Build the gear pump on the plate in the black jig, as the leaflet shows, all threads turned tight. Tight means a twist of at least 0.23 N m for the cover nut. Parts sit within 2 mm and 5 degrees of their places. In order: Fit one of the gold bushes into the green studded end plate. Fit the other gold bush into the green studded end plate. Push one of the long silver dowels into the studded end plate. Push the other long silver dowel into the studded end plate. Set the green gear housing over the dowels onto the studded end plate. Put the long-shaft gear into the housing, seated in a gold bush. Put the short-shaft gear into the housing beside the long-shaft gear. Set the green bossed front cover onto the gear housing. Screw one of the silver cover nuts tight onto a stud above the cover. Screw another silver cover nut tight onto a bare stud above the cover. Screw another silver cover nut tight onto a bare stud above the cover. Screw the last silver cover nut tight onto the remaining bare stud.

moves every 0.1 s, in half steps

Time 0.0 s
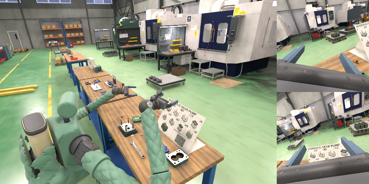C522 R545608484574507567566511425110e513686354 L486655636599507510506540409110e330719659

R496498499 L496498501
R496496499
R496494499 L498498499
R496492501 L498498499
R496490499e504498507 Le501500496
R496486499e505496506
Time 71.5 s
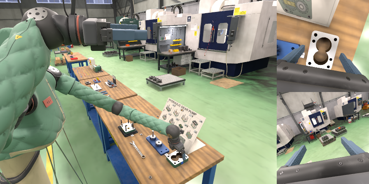C522 R500500355598507518517511402110e405577260 L557705460522597513549500413110e446648533

L498498500
hold
L498506502e507492485
L496514501e511488488
L496520501e515482489
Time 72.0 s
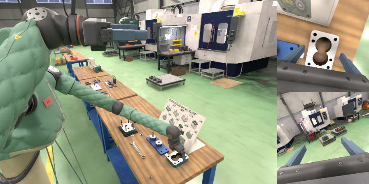C522 R500500355598507518517511402110e404577260 L557707459522597513549500413110e446647533

L496524501e511488484
L498524502
L496526501
L498524502
L498520502
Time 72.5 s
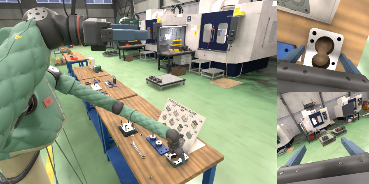C522 R500500355598507518517511402110e404577260 L557714459522597513549500413110e446647532

L498510500
hold
hold
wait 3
L496496501
hold
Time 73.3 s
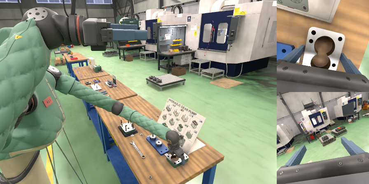C522 R500500355598507518517511402110e404577260 L557716459522597512549500413110e446647532

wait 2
L497496504500500500460
L498496502500500500460
L498496502500500500460
L498496502500502500490
L498496502500502500490
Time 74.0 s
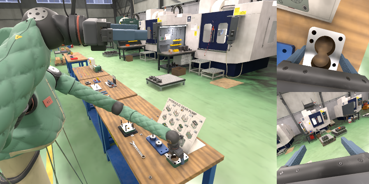C522 R500500355598507518517511402110e404577260 L557716459522597513548500412096e446647532

L498496502500500500490
L498490502
L498482502
L498462500
L498434500
L496410499
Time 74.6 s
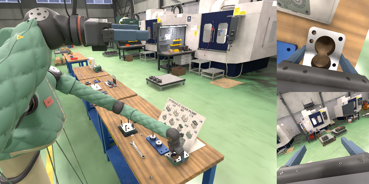C522 R501500355598507518517511402110e404577260 L557709459522597513548501413096e447646534

L496390501
L495394503
L493412507500498498500
L479438520500490498500
L460450543500480498500
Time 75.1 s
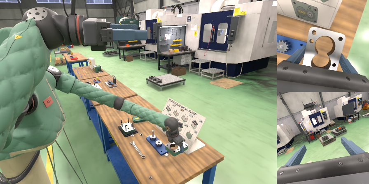C522 R500500355598507518517511402110e404577260 L554690462522597514553500415096e449640540

L442458566500472500500
L427462577498466500500e475500572
L419466583498464498500e480480588
L416472589500462498500e477474591
L416474591500460500500e469482581
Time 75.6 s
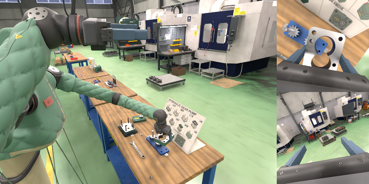C522 R500500355598507518517511402110e404577260 L534685481517597520576499435096e440639562

L417476587500460500500e469476581
L417478587500460500500e465476581
L417480585500462500500e467466581
L417482587500462500500e460474577
L416482589502462500500e452482572
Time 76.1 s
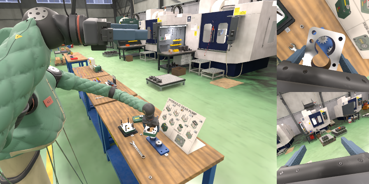C522 R500500355598507518517511402110e403577260 L513683503509597524594499466096e428634585

L414484590500460500500e450472575
L417484587500460500500e451468571
L414486588500460500500e439480569
L415486585500462500500e433494560
L417486585500462500500e427494558
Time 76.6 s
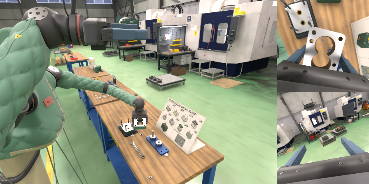C522 R500500355598507518517511402110e403577260 L491681525500597525600499501096e410629605

L417490587502460500500e425490558
L417492587502460500500e423486556
L415494585500462500500e419482555
L420494581500464500500e420478551
L427496575500466500500e428476544
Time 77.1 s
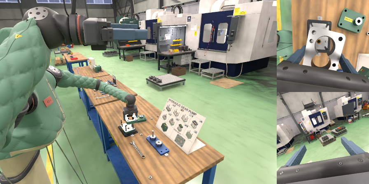C522 R500500355598507518517511402110e403577260 L470682545492597524594500534096e387625620

L440498561500472500500e442478533
L456502544502480500500e459488522
L474508527502488500500e478496510
L487520514e494504501
L495524503500498500500e503510495
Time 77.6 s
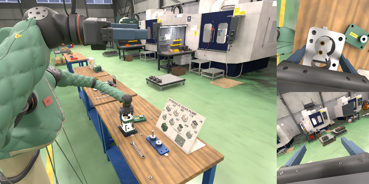C522 R500500355598507518517511402110e403577260 L462688553489597523589500546096e375622626

L498518500e508512491
L498504500e507508493
L496494499500500500500e509504496
Le509504496
hold
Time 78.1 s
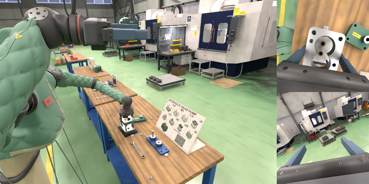C522 R500500355598507518517511402110e403577260 L461691553488597523589500546096e375623625

hold
hold
hold
L500490498
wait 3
L498490500
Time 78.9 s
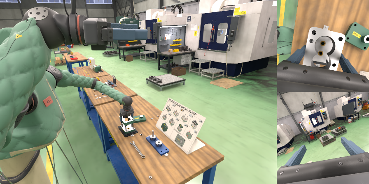C522 R500500355598507518517511402110e403577260 L462691553488597523589500546096e375623625

L500494500
L500498500
L498500500
L498500500
L498500500
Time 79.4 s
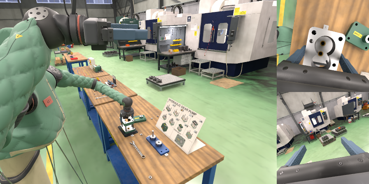C522 R500500355598507518517511402110e403577260 L462693553488597523589500546096e375624625

L498500500
L496500499
L498500500
L498502500
L498502500
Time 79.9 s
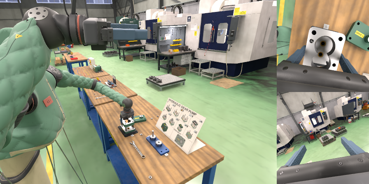C522 R500500355598507518517511402110e403577260 L462696553488597523589500546096e375625624

L496500499
L498500500
L498500500
L498500498
L498500498
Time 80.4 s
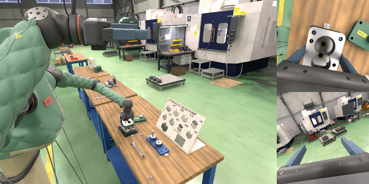C522 R500500355598507518517511402110e403577260 L462699553488597523589500546096e375627624

L498500500
L498500500
L498500500
L498500500
L498500500
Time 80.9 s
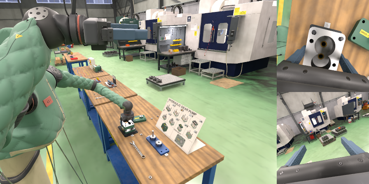C522 R500500355598507518517511402110e403577260 L462702553488597523589500546096e375628623

L498500500
L498500500
L498500500
L498500500
L498500500
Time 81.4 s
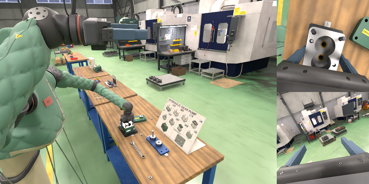C522 R500500355598507518517511402110e403577260 L462705553488597523589500546096e375629623

L498500500
L498500500
L498500500
L498500500
L498498500e511502494
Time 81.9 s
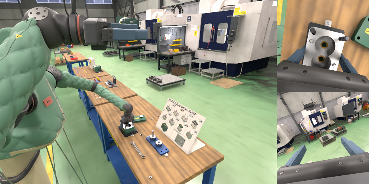C522 R500500355598507518517511402110e403577260 L462708553488597523589500546096e375630622

Le511500496
hold
hold
L498500502500500500512
hold
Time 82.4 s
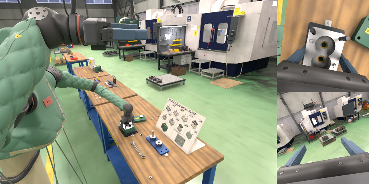C522 R500500355598507518517511402110e403577260 L462708553488597523589500546104e375630622

hold
hold
L498494502
L498482502
L498466502
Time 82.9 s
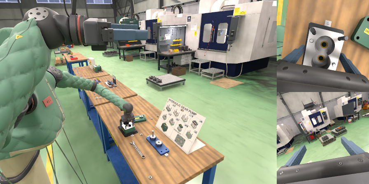C522 R500500355598507518517511402110e403577260 L462706553488597523589500546108e375629622

L498452502
L498450502
L498458502
L498476502
hold
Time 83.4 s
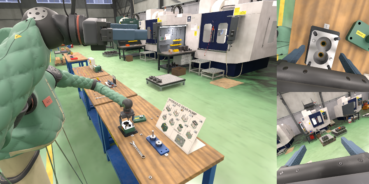C522 R500500355598507518517511402110e403577260 L462697553488597523589500546108e375626624

hold
hold
hold
hold
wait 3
L500486502500502500460
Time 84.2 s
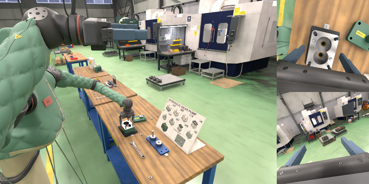C522 R500500355598507518517511402110e403577260 L462697553488597523589500546108e375626624

L502474498500506500460
L517462489502520500460
L531456478504536501460e550490486
L550456465508554502460
L559462459508564502462
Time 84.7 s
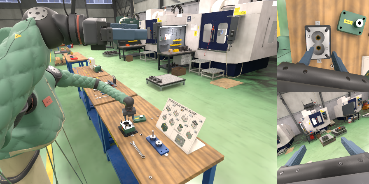C522 R500500355598507518517511402110e403577260 L470687547495596529599500517045e383624622

L565472454508570500500
L565476454509572498500
L567480453509574498500
L567482451509574496500
L567488451509574496500e558482475
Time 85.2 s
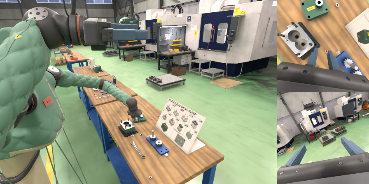C522 R500500355598507518517511402110e403577260 L488682535517593533589500454030e399622616

L568490447507576493500
L570492449506574493500
L568496447506574493500
L566498446504574491500
L564500446502572490500e529484488
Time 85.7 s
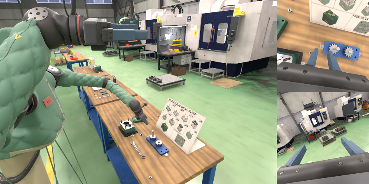C522 R500500355598507518517511402110e403577260 L507682521541589519540501409030e409618612

L560502449502568490500e530484486
L553504452500560492500e528490485
L540512463499548494500
L528514475499534496500
L513518488498520498500
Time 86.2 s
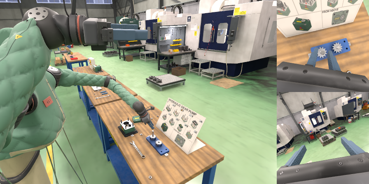C522 R500500355598507518517511402110e404577260 L519685511550587500498501400030e414615610

L503516495
L498510502
hold
hold
hold
L498506502
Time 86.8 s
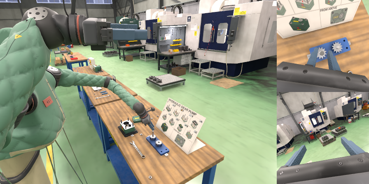C522 R500500355598507518517511402110e403577260 L519687511550587498496500400030e414616609

L496516501
L496524501
L498526502
L498528502
L498528502e507512487
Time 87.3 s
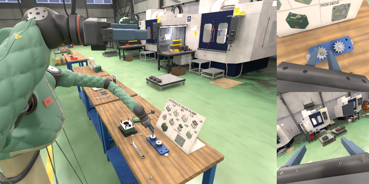C522 R500500355598507518517511402110e404577260 L519693511550587498496500400030e413619608

L498526502e506510489
L498518502e506510489
L496512501e506508491
hold
hold
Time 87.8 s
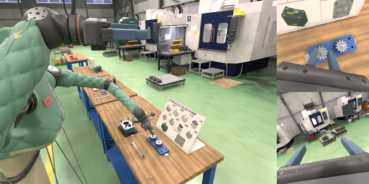C522 R500500355598507518517511402110e403577260 L519698511550587498496500400030e414621607

hold
L498496502500500500470
hold
hold
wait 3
L498492502
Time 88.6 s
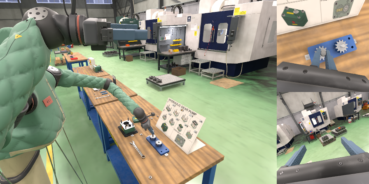C522 R500500355598507518517511402110e403577260 L519698511550587498496500400015e414621607

L498484502
L498462502
L498438502
L498420502
L498414502e511466508
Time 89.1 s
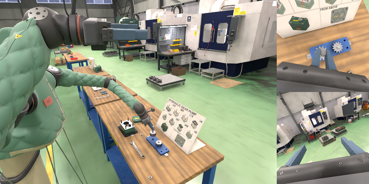C522 R500500355598507518517511402110e403577260 L519685511549587498496500400015e414617609

Re519514508 L489422506e505466513
L474438517e490472520
L452454537e466476534
L423462556e438472553
L404472570e418472563
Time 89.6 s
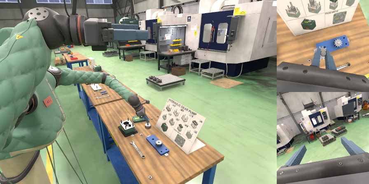C522 R500500355598507518518511402110e404577260 L507673519550587498496500400015e406608618

L394478576e405470562
L392486576e400468559
L395492574e397466554
L395500574e394464550
L401504572e395464542
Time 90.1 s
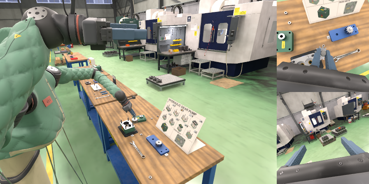C522 R500500355598507518517511402110e403577260 L480671537550587498496500400015e377599633

L411508563e405466534
L426512552e424472523
L450520537
L474532519
L491542506
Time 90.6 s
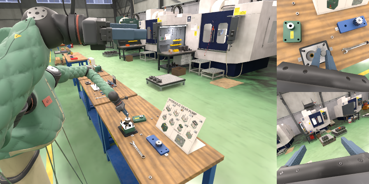C522 R500500355598507518517511402110e403578260 L466677547550587498496500400015e359593639

L496546501
L496540499
L496526501
L496512501
hold
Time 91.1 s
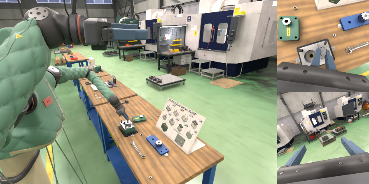C522 R500500355598507518517511402110e403577260 L466686547549587498496500400015e360597638

hold
hold
hold
hold
hold
L498494500
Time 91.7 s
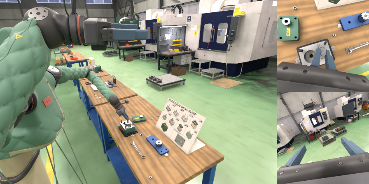C522 R500500355598507518517511402110e404577260 L466686547549587498496500400015e360597638

hold
hold
L498496500
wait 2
L496498499500502498500
L496502499
L496506499
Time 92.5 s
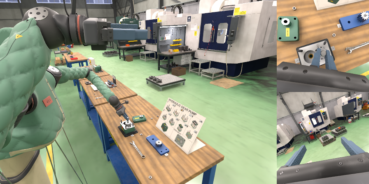C522 R500500355598507518517511402110e403577260 L466687547550587498496500400015e360598638

L496506499
L496506501
L498506502
L498506502
L498506502
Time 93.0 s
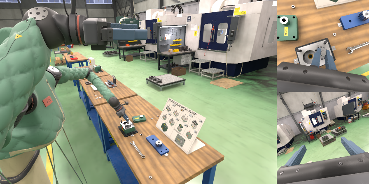C522 R500500355598507518517511402110e403577260 L466689547550587498495500400015e360599637

L498506502
L498506502
L498504500
L498504500e513502497
L498506500
